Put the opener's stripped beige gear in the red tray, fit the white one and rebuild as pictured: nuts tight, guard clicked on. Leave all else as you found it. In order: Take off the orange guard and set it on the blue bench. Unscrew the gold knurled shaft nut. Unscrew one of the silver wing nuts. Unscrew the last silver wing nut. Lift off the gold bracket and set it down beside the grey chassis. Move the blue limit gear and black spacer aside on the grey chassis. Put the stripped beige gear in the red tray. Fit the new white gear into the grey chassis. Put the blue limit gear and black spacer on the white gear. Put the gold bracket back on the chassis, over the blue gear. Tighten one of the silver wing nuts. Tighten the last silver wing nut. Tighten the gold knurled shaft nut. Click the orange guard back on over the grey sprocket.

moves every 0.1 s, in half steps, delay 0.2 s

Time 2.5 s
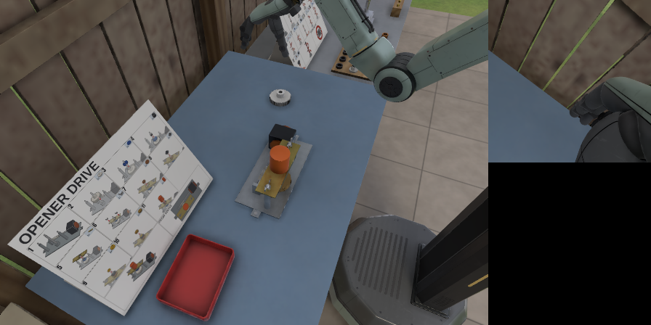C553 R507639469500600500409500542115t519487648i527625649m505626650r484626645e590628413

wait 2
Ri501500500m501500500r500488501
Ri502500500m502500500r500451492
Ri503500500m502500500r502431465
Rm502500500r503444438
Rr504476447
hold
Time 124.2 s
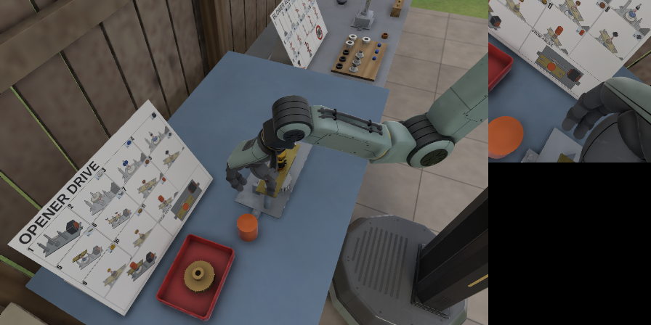C553 R495667359519598491412521542063t519513648i531595650m508595650r487549579e592638367

Rt502506500
Rt501506500
Rt500506500
R495500503t499506500
R488500512t499506500
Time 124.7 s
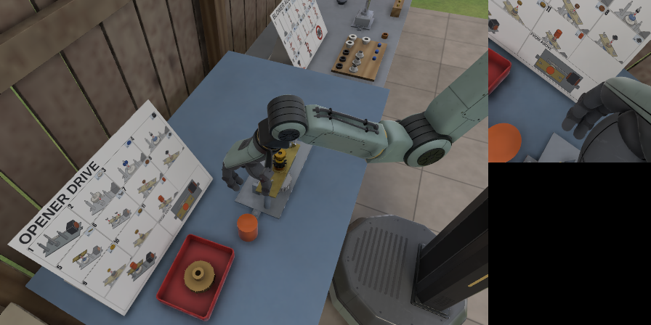C553 R494667359518598491412521542060t522515649i531595650m508595650r487549579e590637367

R485500520
R488500524t499505500
R498500526t498504500
R506500525t497503500
R512500524
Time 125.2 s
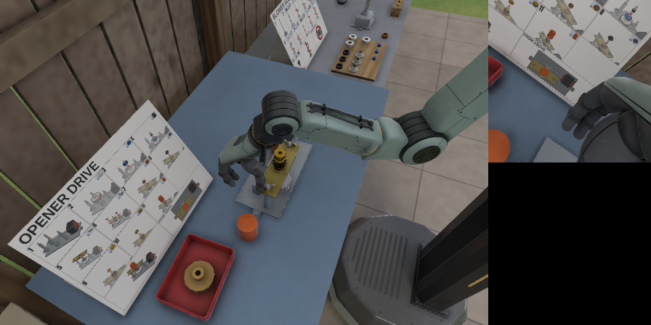C553 R491667363519598491412521543056t522520649i531595650m508595650r487549579e589636368

R519500519t496500499
R524502512t495498499
R528502503t496496500
R527502494t496495500
R522500488t498494500
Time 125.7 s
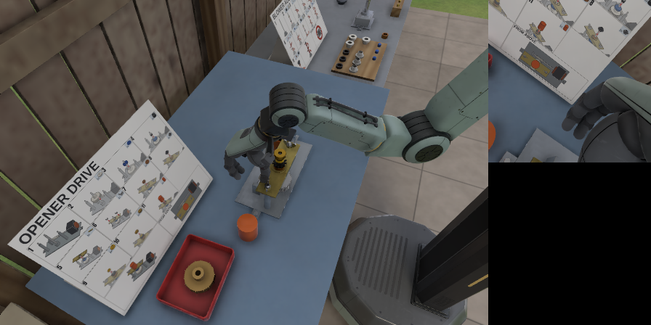C553 R495667368518598491412521543053t520523648i531595650m508595650r487549579e592638371

R519500481t499493500
R512500476
R504502474t502494500
R496500475t503496501
R488500476t504497501
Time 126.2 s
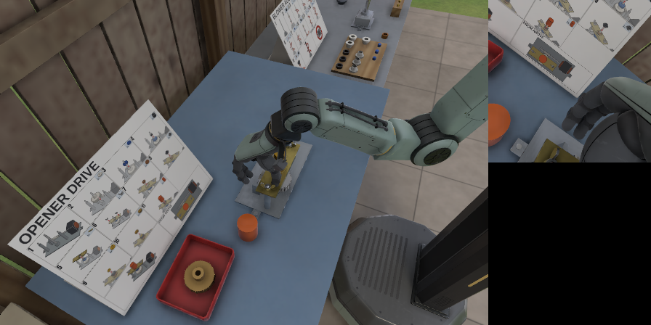C553 R500667364518598491412520542058t516518648i531595650m508595650r487549579e596640370

R481500481
R476500488t505501500
R474500496t505502500
R475498504t505504500
R476498512t503505500
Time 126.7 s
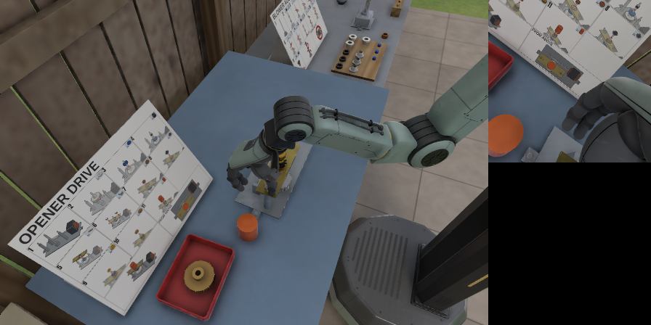C553 R496667359519598491412521542063t518513649i531595650m508595650r487549579e593638367

R481500519t502506500
R488500524t500507500
R494500525t499507500
R504500527t498507499
R512500524t497505499
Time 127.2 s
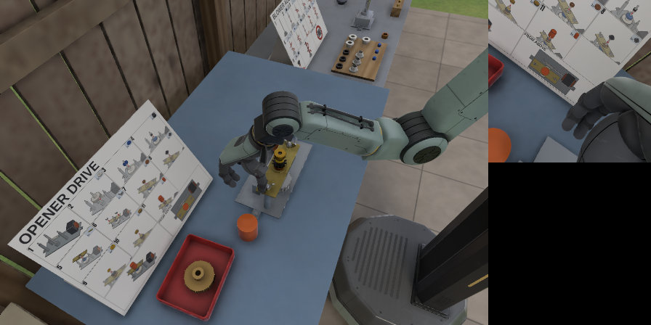C553 R491667363519598491412521543060t523515649i531595650m508595650r487549579e589636368

R519500519t495503499
R524502514
R527502507t494499500
R527502498t495497500
R524500490t496495501
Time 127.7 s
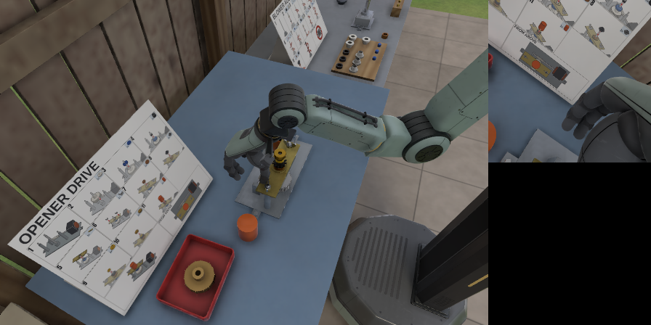C553 R495667368518598491412520543053t521523648i531595650m508595650r487549579e592638370

R521502483t498494501
R514500476t500493501
R507500473t502494500
R496500473t503495500
R488500476t504496500
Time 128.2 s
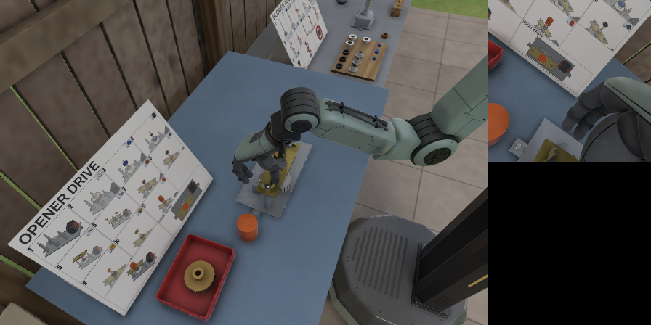C553 R500667364518598491412520543057t515519649i531595650m508595650r487549579e597640370

R483500481
R478500486t505499501
R475500494t505501501
R473500502t505503500
R474500510t504505500
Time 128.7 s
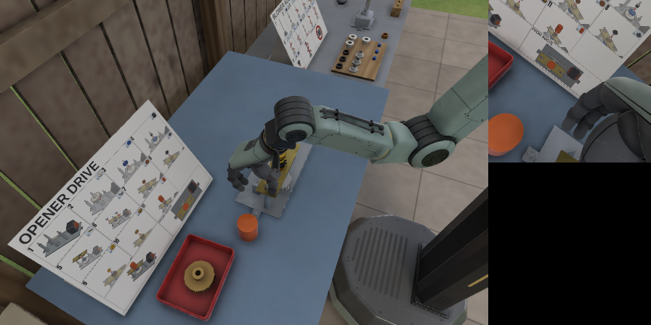C553 R497667359519598491412521542064t518512649i531595650m508595650r487549579e593638368

R479500517t503507500
R488500524t501507500
R493498527t499508499
R502500527
R510500524t497505499
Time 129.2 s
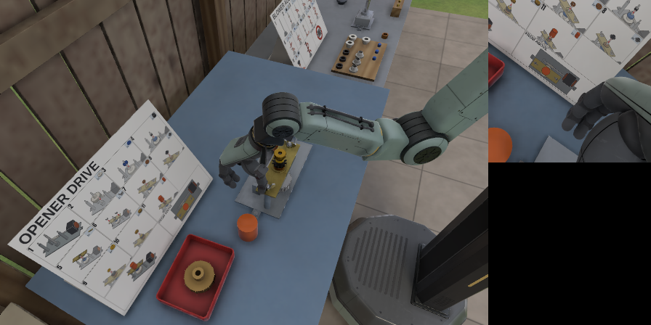C553 R491667363519598491412521543060t524515649i531595650m508595650r487549579e589636368

R517500521t495503500
R518500515
R513502508t494499500
Rt495497500
Rt496495500
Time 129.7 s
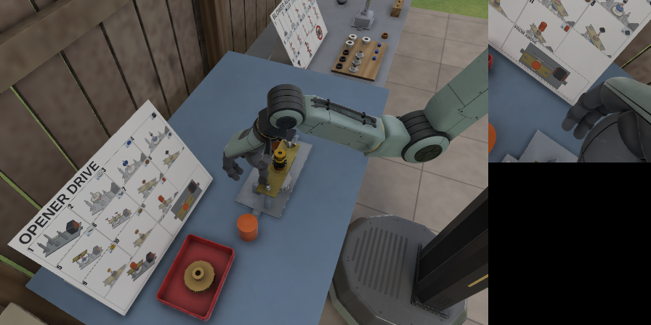C553 R494667368518598491412520543052t521523648i531595650m508595650r487549579e591637370

Rt497494500
Rt498494500
Rt499494500
R506498499
R512500500t500495501
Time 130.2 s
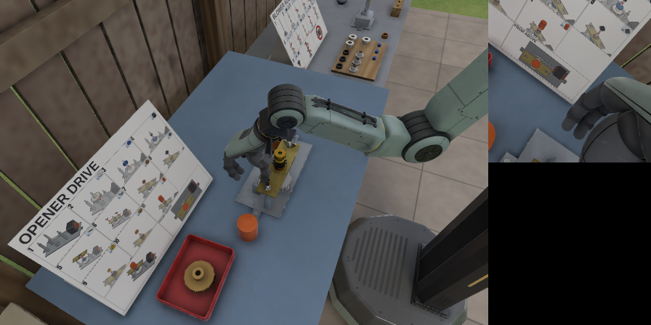C553 R494668368519598491412521543056t518520648i531595650m508595650r487549579e592638371

R514500498t500495501
R514500498
R515500494t500495500
R518500489
R514500486t501496500
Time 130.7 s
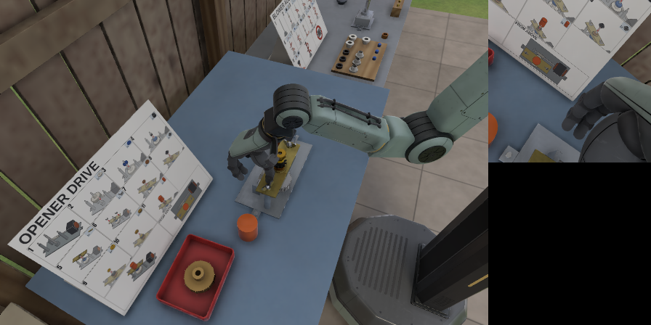C553 R497668368518598491412521543058t518518649i531595650m508595650r487549579e594639371

R511500486
R507500485t502498500
R503500484
R500500486t503498500
R500500488
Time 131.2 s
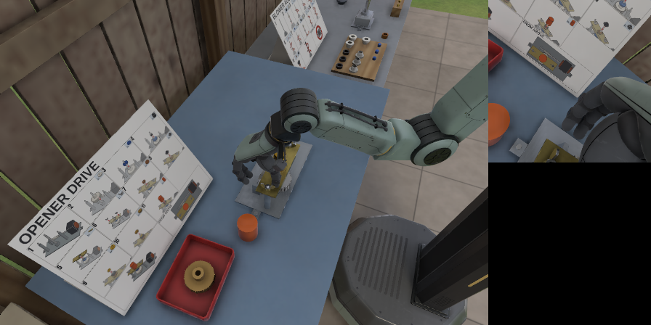C553 R500668364518598491412520542059t517517649i531595650m508595650r487549579e597640370

R500500490t505498500
hold
Rt506497500
Rt507497500
hold
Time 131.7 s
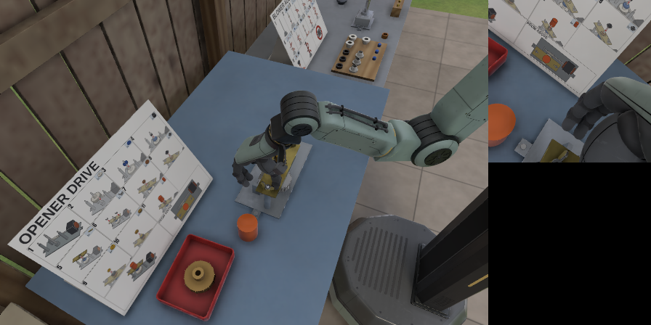C553 R500668363519598491412521542058t516518648i531595650m508595650r487549579e596639369

R499498494t508497501
R498498489
R496500489t508497501
Rt509497500
hold
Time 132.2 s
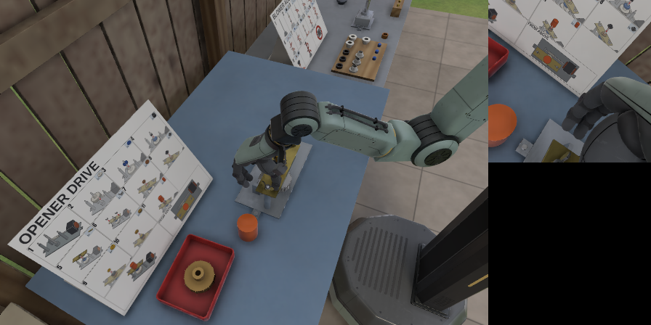C553 R500668362519598491412521542058t517517649i531595650m508595650r487549579e596639369

Rt510498500
Rt510498501
R500498498t505503501i500496500m500497500
R503496507t503505500i500495500m500495500
R506490511t502505500i500495500
R512478512t501505500i500495500m500495500
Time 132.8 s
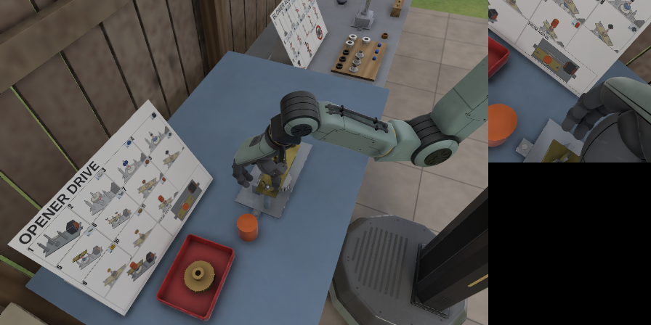C553 R500667362519598491411521542055t518518649i531592650m508593650r487549579e596639369

R515472517t500504500i500496500m500495500
R516470525t500504500i500497500
R515470531m500499500
R512474535t501511498i499494499m500495499r500500498
R504480535t501500500i500499500m500500501r500500501
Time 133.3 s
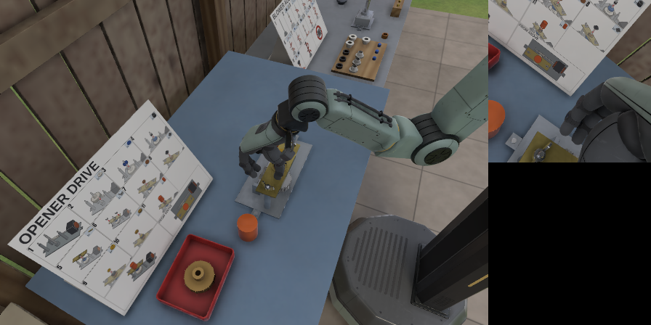C553 R504661367518598491412520542042t519525649i531586650m508586650r487549579e597640370

R496488534t500498500i500502500m500501500
R488494533
R485498532m500501500
R487500532
R494500534t493503500
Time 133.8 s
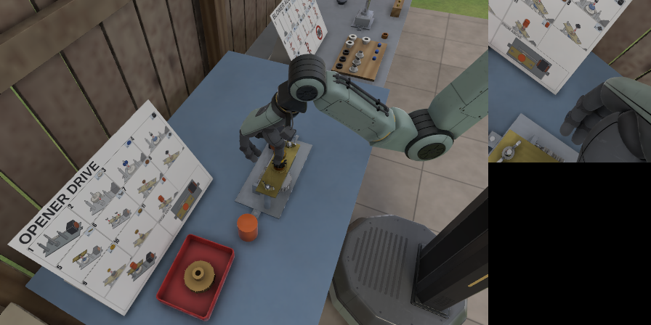C553 R504657376518598491412521542042t524525649i531586650m508586649r487549580e596639373

R509500534t490503500
R523502532
R532504517t487495500
R534504502t490491501
R531502487t494489501
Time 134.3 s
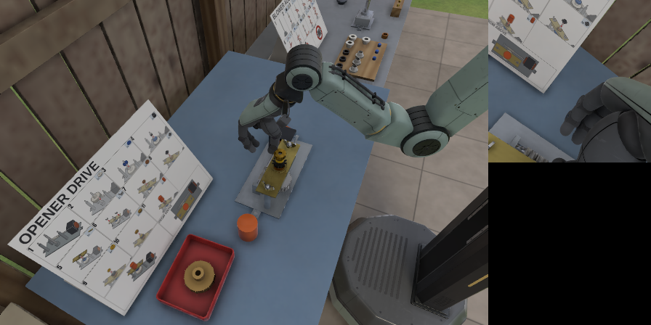C553 R504657384518598491412521543032t520535647i531586650m508586650r487549580e595639376

R522502475t499492501
R509500473t502495501
R496500473t505498501
R486500475t506500500
R477500482t508503500
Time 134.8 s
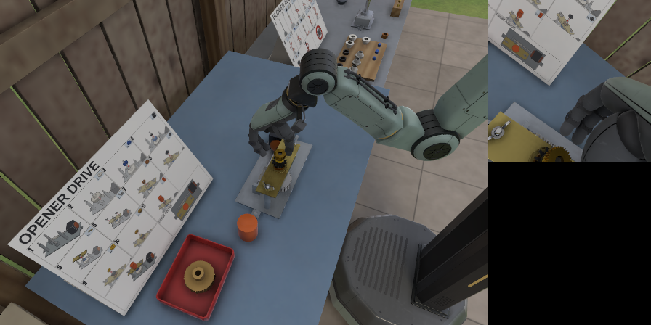C553 R510657380518598491412520543045t511522649i531586650m508586650r487549580e601641375

R469500491t509507500
R467500505t507511500
R472500520t504514499
R483500532t499515498
R496500534t495513498
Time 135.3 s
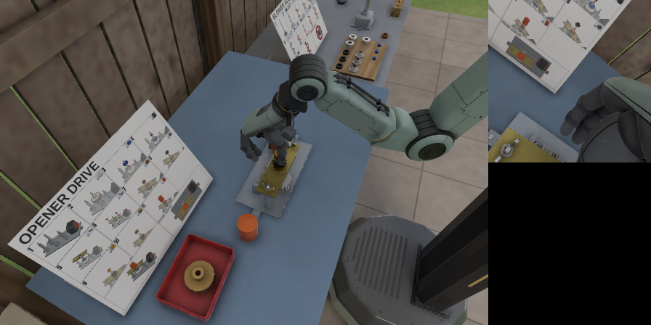C553 R504657377519598491412521542049t525518650i531586650m508586650r487549580e596639374

R509500534
R522502528t490503499
R530502515t490497500
R533502499t491493501
R529502487t494489502
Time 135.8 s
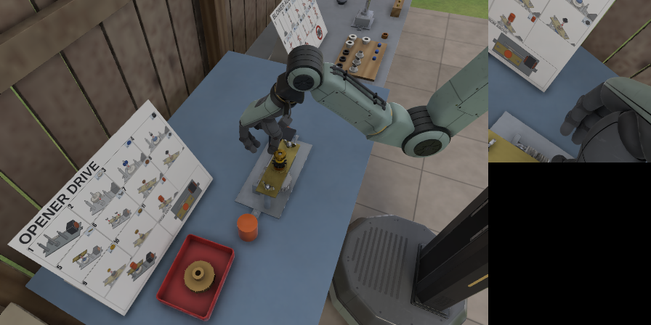C553 R505657384518598491412521543029t522538646i531586650m508586650r487549580e596639376

R520502477t499487503
R509502471t502488502
R495502469t506491502
R482500473t509496501
R472500483t510501501
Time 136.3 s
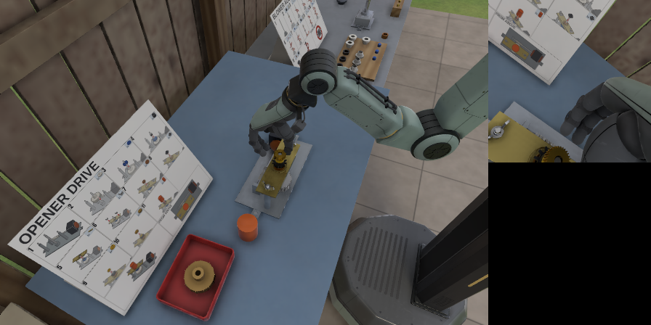C553 R510658380518598491412520542043t510524648i531586650m508586650r487549580e601641375

R468500495t509506500
R470500509t506510499
R474500520t502513499
R485500530t498514499
R498500534t495511499
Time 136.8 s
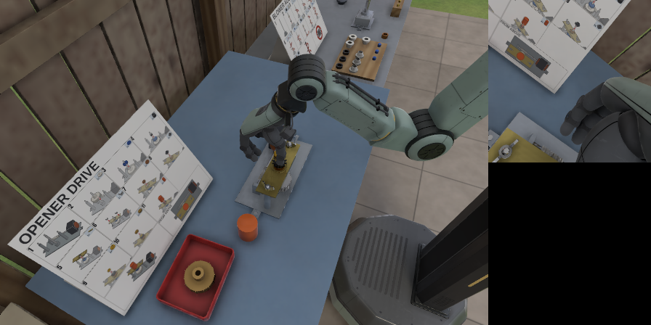C553 R504658377519598491412521542049t526518649i531586650m508586650r487549580e596639374

R513500533t493508499
R526502527t491502499
R530502513t489497500
R533504497t489491501
R526504490t491488502
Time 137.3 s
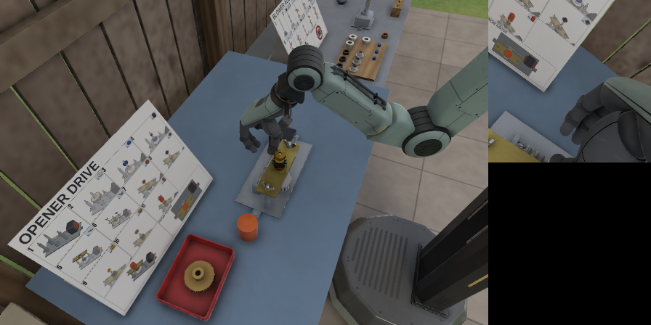C553 R505657384518598491412520543028t525539646i531586650m508586650r487549580e596639376

Rt497485502
Rt500487502
Rt503491501
Rt505495501
R503500492t506498501
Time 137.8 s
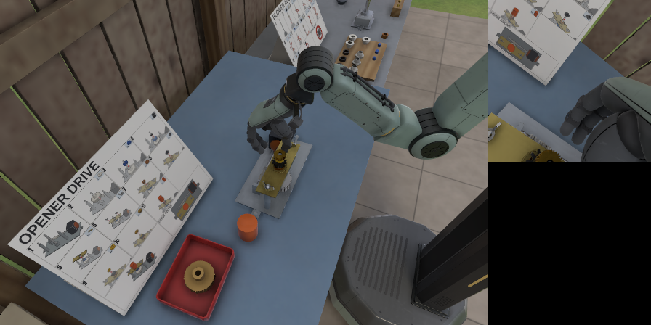C553 R509658383518598491412520542043t512524648i531586650m508586650r487549580e600641376

R507502481t506501501
R504502474t507502501
R494500473t507504500
R482500477t506506500
R472500485t505508499
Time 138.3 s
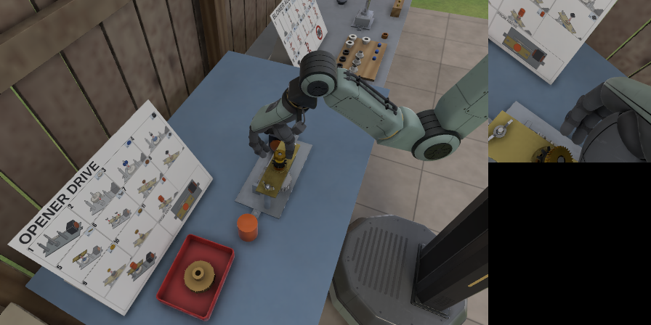C553 R510658379519598491412521542047t518520649i531586650m508586650r487549580e601641375

R470500497t504510499
R470498509t501511499
R476498520t498511499
R485500530t495509499
R499500532t493506499
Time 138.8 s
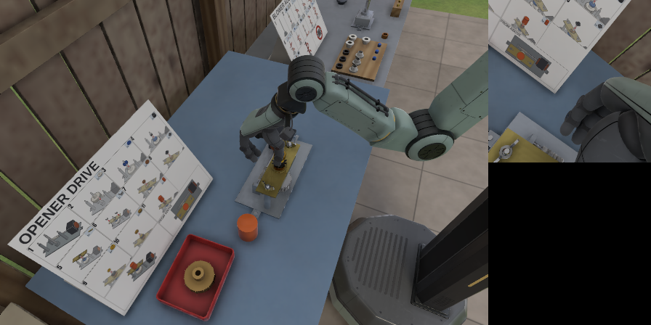C553 R503658377519598491412521542042t526525649i531586650m508586650r487549580e596639374

R511500532t491503499
R522502524t490498499
R528502513t492494500
R531502499t494491501
R529502487t497490502
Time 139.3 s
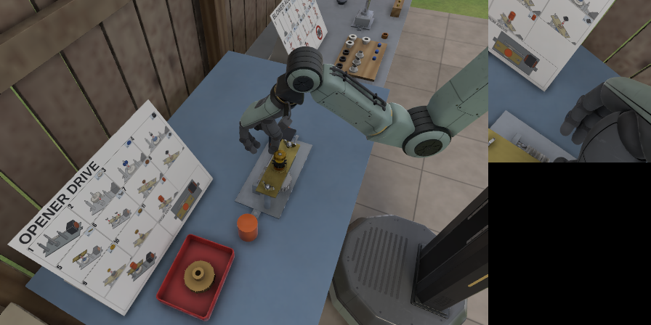C553 R505658384518598491412521543030t519537647i531586650m508586650r487549580e596639376

R520500477t501489502
R511500473t503490502
R497500471t507493501
R485500471t509497501
R477500480t509502500
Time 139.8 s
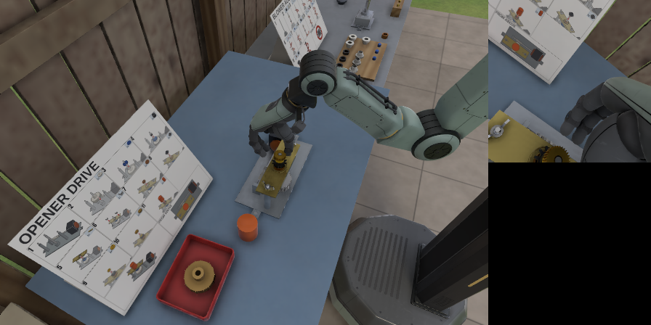C553 R510658380518598491412521542044t512523648i531586650m508586650r487549580e601641375

R471500493t508506500
R469500505t505509500
R473498518t502511499
R484498526t498512499
R495500532t495510499
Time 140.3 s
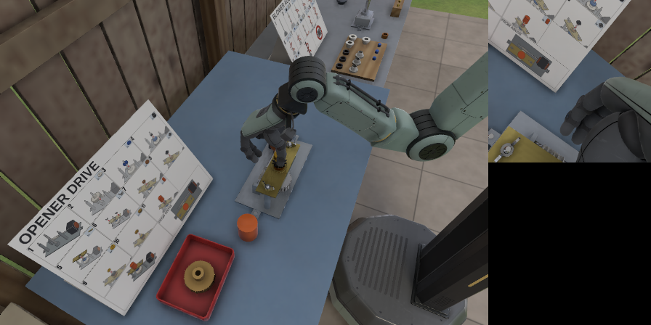C553 R504659377519598491412521542048t526519650i531586650m508586650r487549580e597640374

R505500531t493508499
R517500531t491506499
R517500531502490502500t488503499
R507500532503476505500t482499500
R508498526505466507500t479496501
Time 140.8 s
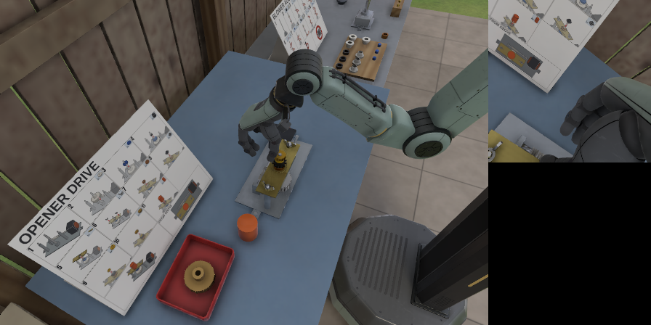C553 R503658382518598491412520542034t538532647i531586650m508586650r487549580e596639375

R515498505503464509500t485494500
R516496490502464511500t497496501
R517498485502466511500t503497501
R518498487501466508500
R519498485499466508500t503499500
